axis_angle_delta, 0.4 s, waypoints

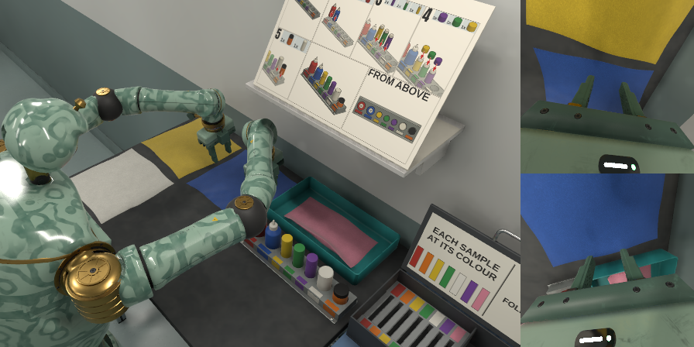R 679 -110 63, 14 0 -99, 99 0 14, 46. L 679 101 65, 16 1 -99, 99 0 16, 46. Base. Camera 4 -798 962, 51 55 -66, 73 -68 0

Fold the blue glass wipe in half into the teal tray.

right position: 0.4 -0.2 -4.9; rotation: 0.03 1.00 0.05 8.5
left position: 0.2 0.0 -4.9; rotation: -0.01 1.00 0.01 8.0
base: 0.0 0.0 0.0
